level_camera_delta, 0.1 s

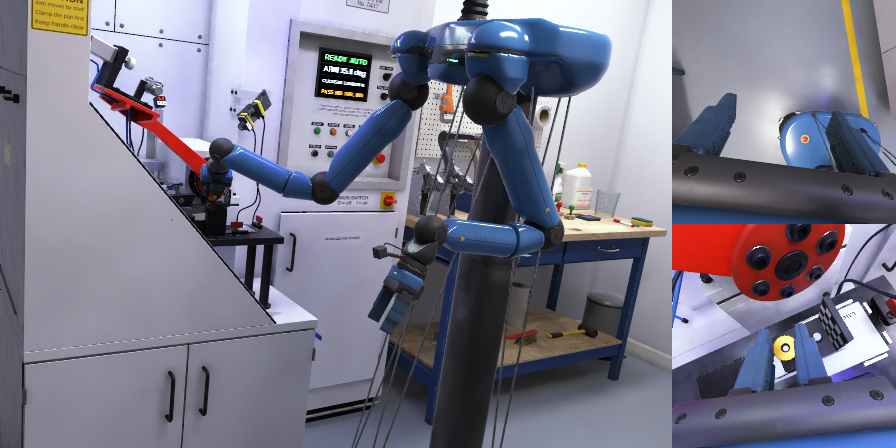R -354 383 2037, -20 71 68, 96 0 28, 24. L 156 492 1335, -39 90 -19, -18 12 98, 94. Base. Camera 1457, 2 21 98, 99 -11 0

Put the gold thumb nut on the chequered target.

R500501501500500500515 L500500500 B500500500
